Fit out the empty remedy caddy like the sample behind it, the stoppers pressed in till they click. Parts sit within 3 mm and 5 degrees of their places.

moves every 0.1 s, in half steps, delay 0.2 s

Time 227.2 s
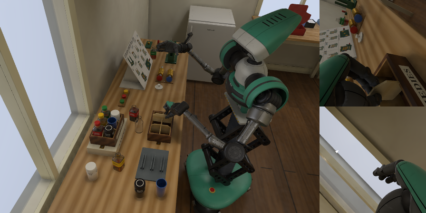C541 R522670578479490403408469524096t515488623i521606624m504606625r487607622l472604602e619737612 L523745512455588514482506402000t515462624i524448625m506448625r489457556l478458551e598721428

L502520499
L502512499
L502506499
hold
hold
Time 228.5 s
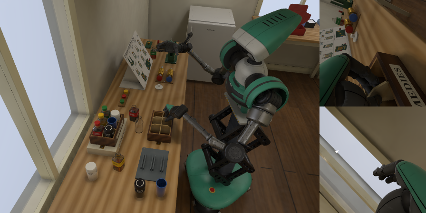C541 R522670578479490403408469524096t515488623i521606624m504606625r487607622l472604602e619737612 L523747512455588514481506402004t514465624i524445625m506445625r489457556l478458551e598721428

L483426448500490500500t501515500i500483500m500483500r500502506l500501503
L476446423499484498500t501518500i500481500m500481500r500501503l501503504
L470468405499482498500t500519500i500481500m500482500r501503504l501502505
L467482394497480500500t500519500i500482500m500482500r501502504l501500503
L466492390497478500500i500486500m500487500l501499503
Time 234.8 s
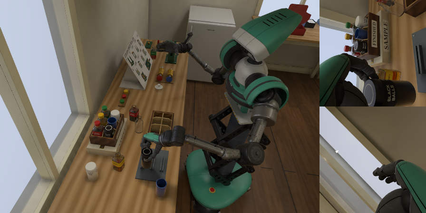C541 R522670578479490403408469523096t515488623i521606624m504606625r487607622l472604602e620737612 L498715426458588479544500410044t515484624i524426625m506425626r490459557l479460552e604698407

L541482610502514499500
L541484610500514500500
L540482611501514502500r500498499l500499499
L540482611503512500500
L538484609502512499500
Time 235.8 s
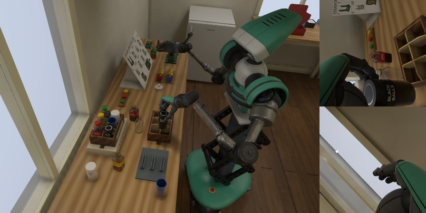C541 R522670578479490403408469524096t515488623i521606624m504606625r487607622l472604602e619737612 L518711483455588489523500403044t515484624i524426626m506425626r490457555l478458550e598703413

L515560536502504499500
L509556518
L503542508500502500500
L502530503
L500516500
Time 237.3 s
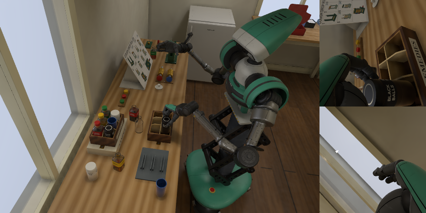C541 R522670578479490403408469524096t515488623i521606624m504606625r487607622l472604602e619737612 L521734489454589494520504402044t515484624i524426626m506425626r490457555l478458550e606712414

L502540499
L503522500
hold
hold
L500498500
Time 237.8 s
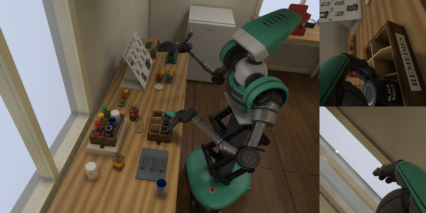C541 R522670578479490403408469524096t515488623i521606624m504606625r487607622l472604602e619737612 L521742489454589494520504402044t516484625i524425626m506425626r490457555l478458550e608714415

hold
L500500500499500498500
L501502502497500500500
L501506502
L501508502
Lt500484497
L500502500
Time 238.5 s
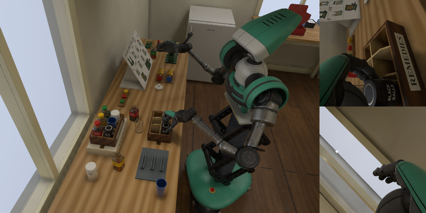C541 R522670578479490403408469524096t515488623i521606624m504606625r487607622l472604602e619737612 L521743489454589493520502402044t516484625i524425626m506425626r490457555l478458550e608715415

hold
hold
Lt500488498i499506499m500506498
Lt500496500i500502500m500502500
Lt500501500i500499500m500499500
Lt500501500i500498500
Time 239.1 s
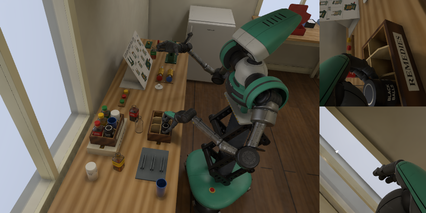C541 R522670578479490403408469524096t515488623i521606624m504606625r487607622l472604602e619737612 L521744490454589493520502402045t515485625i524425626m506425626r490457555l478458550e608715415

Lt500501500i500498500m500498500
Lt500502500i500497500m500497500
Lt500505500i500494500m500493500r500501501l500501501
Lt500506500i500493500m500493500r500503503l501503503
Lt500503500r500501505l500501504
Lm501498500r500503505l501502504
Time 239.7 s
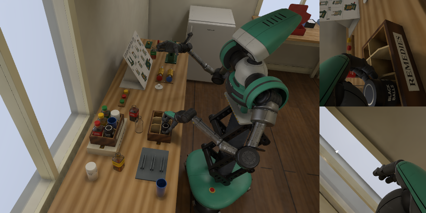C541 R522670578479490403408469524096t515488623i521606624m504606625r487607622l472604602e619737612 L521744490454589493520502402057t516490625i524418626m506418626r490458556l478459551e608715415

L502498499r500501506l501501505
L502480499l501501504
L500458500r500499503l500500503
L497434492r500500502
L491422479500498500500r500500502l500500502
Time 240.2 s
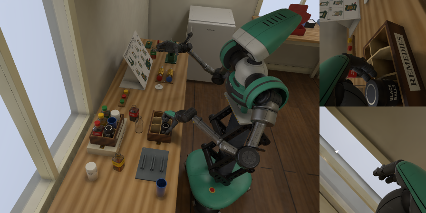C541 R522670578479490403408469524096t515488623i521606624m504606625r487607622l472604602e619737612 L521739489454589493520502402060t515491625i524416626m507416626r490460564l479461558e607714415

L485432451500494500500
L477454424499490498500
L471482404499488498500
L469498398500488500500
L470508395500488500500
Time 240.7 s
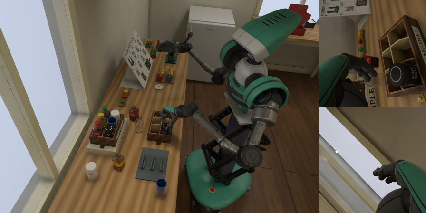C541 R522670578479490403408469524096t515488623i521606624m504606625r487607622l472604602e619737612 L517726475455589490526502403060t515491625i524416626m507416626r490460566l478461560e607706410

L471508394500488500500
L476508393497488500500
L483510392497488500500
L487508391498488501500
L494510391498486501500
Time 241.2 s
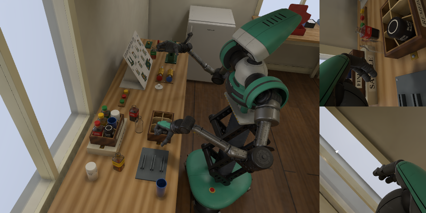C541 R522670578479490403408469524096t515488623i521606624m504606625r487607622l472604602e619737612 L510729448457589485536501407060t515491625i524416626m507416626r490460566l478461560e614701404

L500508392498486501500
L506510392499488498500
L510510391499488498500
L512510395497488500500
L513508405497488500500
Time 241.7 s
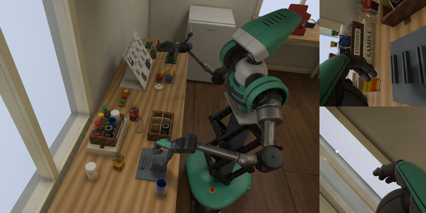C541 R522670578479490403408469524096t515488623i521606624m504606625r487607622l472604602e619737612 L510731420459589480546501411060t515491625i524416626m507416626r490460566l478461560e621696401

L512510420500490500500
L509516445500494500500
L504522469
L500516487499498498500
hold
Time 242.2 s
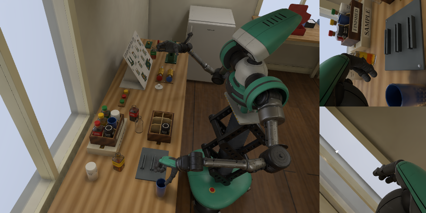C541 R522670578479490403408469524096t515488623i521606624m504606625r487607622l472604602e619737612 L513735402460589476552501414060t515491625i524416626m507416626r490460566l478461560e625694399

L500500500
hold
hold
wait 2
Le499528511
Le494554522
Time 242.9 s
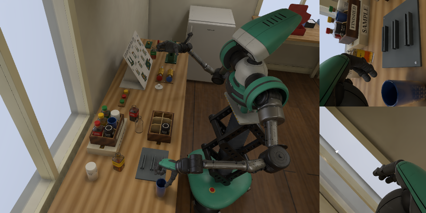C541 R522670578479490403408469524096t515488623i521606624m504606625r487607622l472604602e619737612 L513736401461589476552500415060t515491625i524416626m507416626r490460566l478461560e625695399

L501500502500500500500e489568531
Le484566538
Le479564541
Le474560545
L500502500e471558550
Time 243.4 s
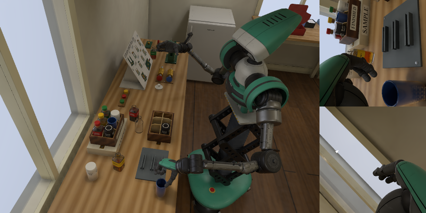C541 R522670578479490403408469524096t515488623i521606624m504606625r487607622l472604602e620737612 L513736401460589476552500415060t515491625i524416626m507416626r490460566l478461560e621710407

Le466552554
Le470540546
L501502502
hold
hold
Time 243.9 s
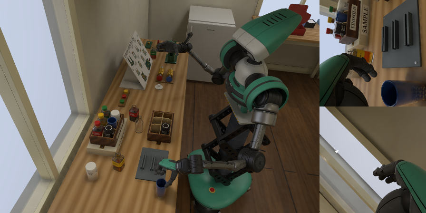C541 R521670578479490403408469524096t515488623i521606624m504606625r487607622l472604602e620737612 L513736401460588476552500415060t515491625i524416626m507416626r490460566l478461560e614721418

hold
L500506500t500501500i500498500m500498500
L500516500t500502500
L500526500
L502530499
L502530499
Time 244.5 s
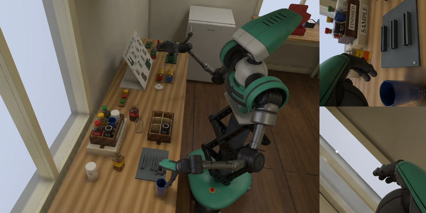C541 R522670578479490403408469524096t515488623i521606624m504606625r487607622l472604602e620737612 L513739401460589475552500415062t515492625i524414626m507415626r490460566l478461560e615722418

L502528499
L500520500
L500514500501498502500
hold
hold
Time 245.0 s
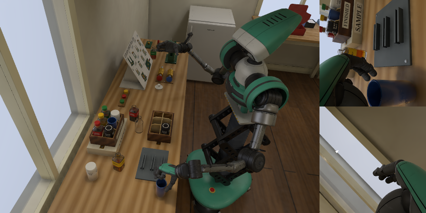C541 R522670578479490403408469524096t515488623i521606624m504606625r487607622l472604602e620737612 L513745401460588476553500415063t515493625i524414626m507414626r490460566l478461560e616724420

hold
Lt500495500i500504500m500505500
hold
Lm500505500
Lt499496500i500505500m500506500
Lt499496500m500506500
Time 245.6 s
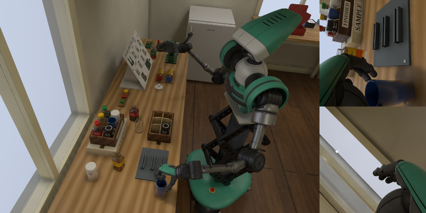C541 R522670578479490403408469524096t515488623i521606624m504606625r487607622l472604602e620737612 L513746401460588476553501415056t516489625i524418626m507418626r490460566l478461560e617724420

Li500505500m500506500
Lt500496500i500505500m500506500
Lt500501500i500506500m500501500
Li500506500
Lt500499500i500501500m500502499
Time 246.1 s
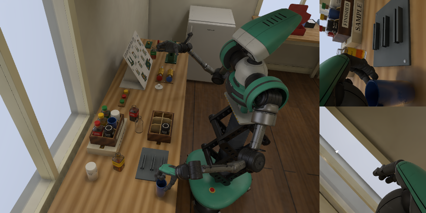C541 R522670578479490403408469524096t515488623i521606624m504606625r487607622l472604602e620737612 L513746401460588476553501415046t515485625i524424626m507425626r490460566l478461560e617724420

Lt501492499i499502499m500505498r500500499l500500499
Lt501486498i499504499m500507498r500500497l501500497
Lt501483498i499507499m500508498
Lr500500497l501499497
L501488502i499508499m499509498r500500497l501499497
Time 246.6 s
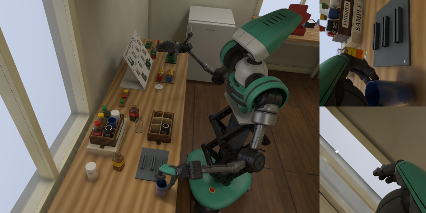C541 R522670578479490403408469524096t515488623i521606624m504606625r487607622l472604602e620737612 L513746401460588476553501415043t515485624i524426626m507426625r490460564l479461558e617724420

L501470502
L500444507r500500497l500500498
L502422516m500508498r500500497l500500498
L503410533
L506414551r500499497l500499498e484492499
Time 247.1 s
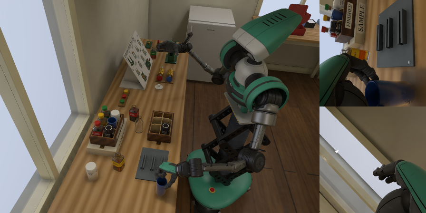C541 R522670578479490403408469524096t515488623i521606624m504606625r487607622l472604602e620737612 L513738402460588476553501415043t515485625i523427626m506427625r490460560l479460554e615722418

L507426568
L508438582
L508450592r499499499l500499499
L510460601
L510468605
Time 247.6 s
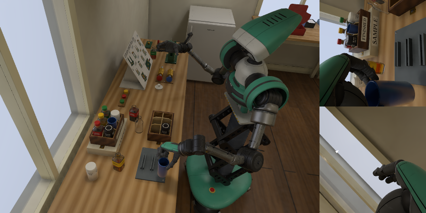C541 R522670578479490403408469524096t515488623i521606624m504606625r487607622l472604602e620737612 L515718420460588475553500415043t515485625i523427626m506427625r490459557l479459552e612721419

L510472608t500484497r500498499
L508476610
L508476610e469510529
L511478610
L511476610
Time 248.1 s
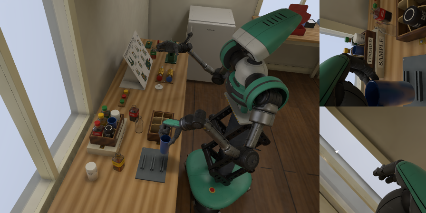C541 R522670578479490403408469524096t515488623i521606624m504606625r487607622l472604602e620737612 L517711448460588475553500415043t515485624i523427626m506427625r490457556l478459551e607723423

L511476610
L510476611
L510476608e448496547
L510478608e447496553
L509484607e453494554
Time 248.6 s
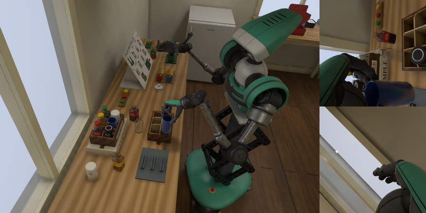C541 R522670578479490403408469524096t515488623i521606624m504606625r487607622l472604602e620737612 L520705476460588475553500415043t515485624i523427626m506427625r490457556l478459551e595722432

L509494604e460496553
L509512591
L508536577
L505550556
L503552533
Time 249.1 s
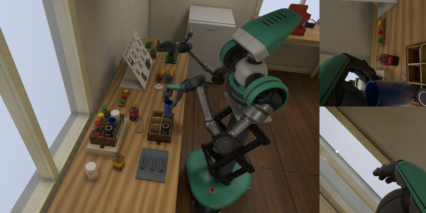C541 R522670578479490403408469524096t515488623i521606624m504606625r487607622l472604602e620737612 L522705499460588475553500415043t515485624i523427626m506427625r490457556l478459551e587722444

L503546513
L502536503
L501522502500500500500
hold
L500502500
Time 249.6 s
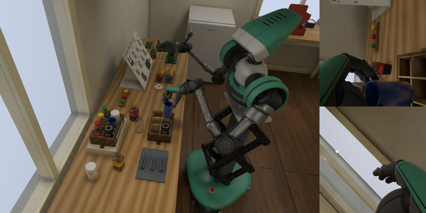C541 R522670578479490403408469524096t515488623i521606624m504606625r487607622l472604602e620737612 L523717505460588476553500415043t515485624i523427626m506427626r490457556l478459551e592727445

hold
hold
hold
L500518500
L499538498503500500500
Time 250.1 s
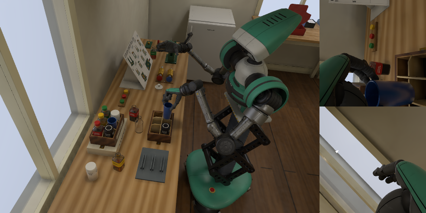C541 R522670578479490403408469524096t515488623i521606624m504606625r487607622l472604602e620737612 L522717505460588476553500415043t514485624i523427626m506427626r490457556l478459551e592727445

L500550497503500498500
L502546496
L502542499502500499500
L500540500
L498548501
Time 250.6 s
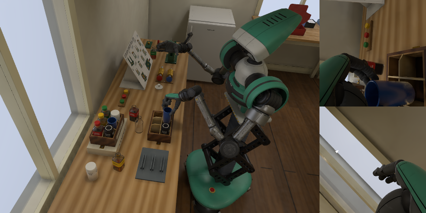C541 R522670578479490403408469524096t515488623i521606624m504606625r487607622l472604602e620737612 L522728505461589477553501415043t514485624i523427626m506427625r490457556l478459551e599730442

L500554500
L500550500
L500540500
L500522500
L503508500
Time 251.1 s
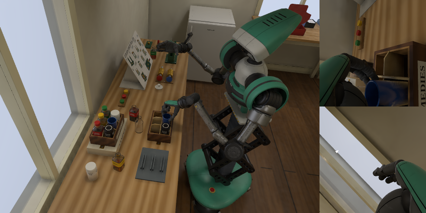C541 R522670578479490403408469524096t515488623i521606624m504606625r487607622l472604602e620737612 L522740505461589477553502415043t514485624i523427626m506427625r490457556l478459551e605733441

hold
hold
L500500500
L501504502
L501508502
L501510502
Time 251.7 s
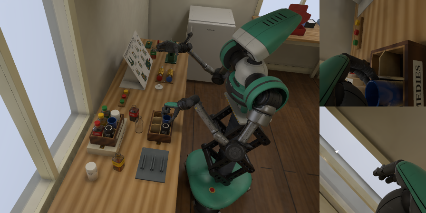C541 R522670578479490403408469524096t515488623i521606624m504606625r487607622l472604602e620737612 L522742505461589477553502415043t514485624i523427626m506427625r490457556l478459551e606733441

L500506500
hold
hold
Lt500489499i500506499m500506499
Lt500496500i500502500m500502500
Lt500501500i500499500m500499500
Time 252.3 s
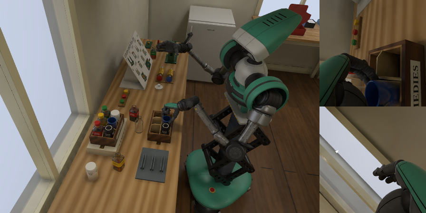C541 R522670578479490403408469524096t515488623i521606624m504606625r487607622l472604602e620737612 L522743505461589477553502415043t514485624i523427626m506427626r490457556l478459551e606733441

Lt500501500i500498500
Lt500501500i500498500m500498500
Lt500502500i500497500m500498500
Lt500505500i500493500m500493500r500501501l500501501
Lt500509500i500488500m500488500r500501502l500501504
Lt500511500i500486500m500486500r500502506l500501503
Lt501507500r500501504l501501506
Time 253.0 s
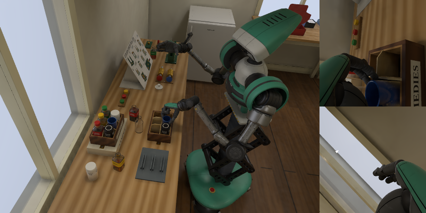C541 R522670578479490403408469524096t515488623i521606624m504606625r487607622l472604602e620737612 L522743505461589477553502415057t514491625i524418626m506419626r490458557l478459552e606733441

Lm500495499r500503504
Lr500501505l501501504
L500496500l500500502
L500478500l500500501
L499456498l500500501
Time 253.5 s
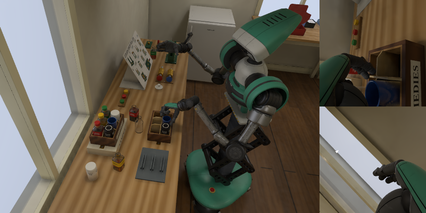C541 R522670578479490403408469524096t515488623i521606624m504606625r487607622l472604602e620737612 L522743505461589477553502415074t515498625i524409626m506409625r490460564l479461559e606733441

L495430496r500500501
L487418490500498500500
L468420472
L448436452500496500500
L432456434500494500500e465472494
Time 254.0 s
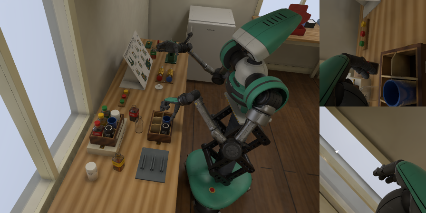C541 R522670578479490403408469524096t515488623i521606624m504606625r487607622l472604602e620737612 L519727503461589477554502416074t515498625i524409626m506409625r490460566l479461560e597729441

L423472426498494501500
L420478425498494501500
L419480424498494501500
L419480424500494500500
L420480422500494500500
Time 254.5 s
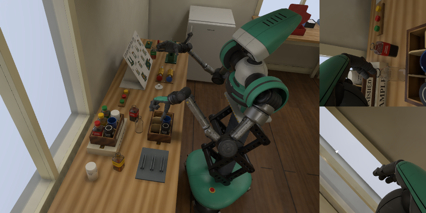C541 R522670578479490403408469524096t515488623i521606624m504606625r487607622l472604602e620737612 L500719485462589474558501418074t515498625i524409626m506409625r490460566l479461560e589721439

L422480424498494501500
L420480425498494501500
L420480425500494503500
L420480425500494503500
L420480425498494501500
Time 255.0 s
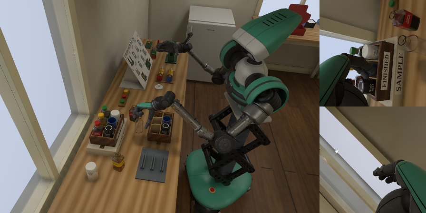C541 R522670578479490403408469524096t515488623i521606624m504606625r487607622l472604602e620737612 L480714465464589472562501422074t515498625i524409626m506409625r490460566l479461560e580710438

L421480427498494501500
L430482435498494501500
L442484444498494504500
L456488458
L468492469498498501500
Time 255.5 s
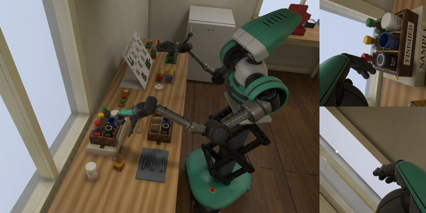C541 R521670578479490403408469524096t515488623i521606624m504606625r487607622l472604602e620737612 L461710447465589470566500425074t515498625i524409626m506409625r490460566l479461560e570694441

L482494486
hold
L500500500
hold
hold
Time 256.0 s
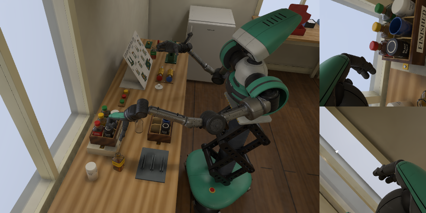C541 R522670578479490403408469524096t515488623i521606624m504606625r487607622l472604602e620737612 L457708443465589469567500425074t515498625i524409626m506409625r490460566l479461560e567688443

hold
B502501500
B508505500
B516510500
B524515500
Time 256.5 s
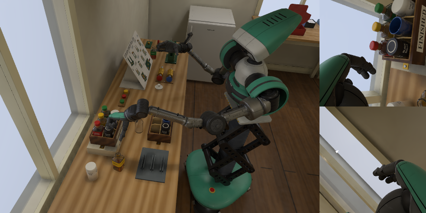C541 R521669578479489403408468524096t515488623i521606624m504606625r487607622l472604602e619737611 L456708443465588469567500425074t515498625i524409626m506409625r490460566l479461560e567688442

B531519500
B536522500
B538523500
B537522500
B533520500
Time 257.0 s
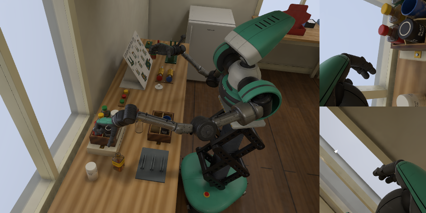C541 R506670566479490403408469524096t515488623i521606624m504606625r487607622l472604602e604737600 L441709431465588469567500425074t515498625i524409626m506409625r490460566l479461560e552688431

B528517500
B522513500
B514508500
hold
hold
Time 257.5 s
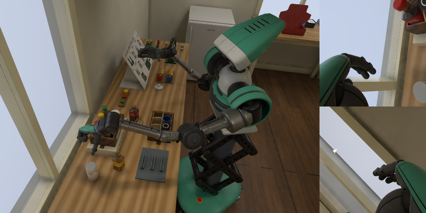C541 R493670556479490403408469523096t515488623i521606624m504606625r487607622l472604602e591737591 L428709421465589469567500425074t515498625i524409626m506409625r490460566l479461560e539688422

hold
hold
hold
hold
hold
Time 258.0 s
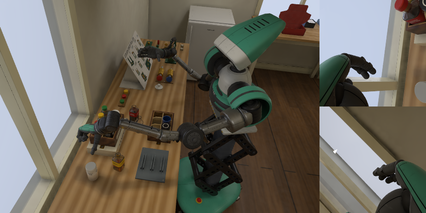C541 R494670557479490403408469524096t515488623i521606624m504606625r487607622l472604602e592737591 L429708422465588469567500425074t515498625i524409626m506409625r490460566l479461560e540688422

hold
hold
hold
L500522500
L499548498
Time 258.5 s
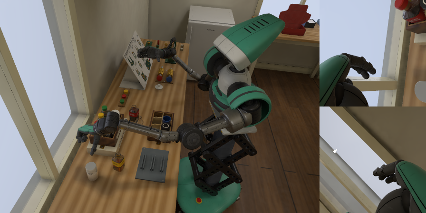C541 R494670557479490403408469524096t515488623i521606624m504606625r487607622l472604602e591737591 L429708422465588469567500425074t515498625i524409626m506409625r490460566l479461560e539688422

L500576497
L502588499
L502590499
L500576500
L500558500
